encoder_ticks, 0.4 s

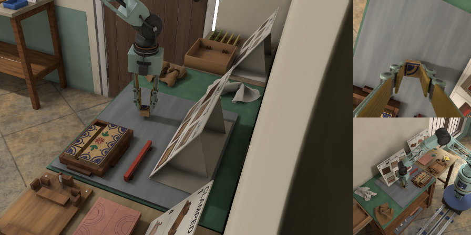R joints 33 43 90 0 47 133, 743 -463 894, 0 0 -100, 25 -97 0, 38. Torso joints 40. Base. Camera -201 -897 1645, 75 24 -61, 35 -93 7
2423,2533,3071,2045,2588,3559,38,40,0,0,2048

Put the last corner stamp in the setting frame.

2422,2473,3124,2048,2598,3596,28,41,0,0,2048
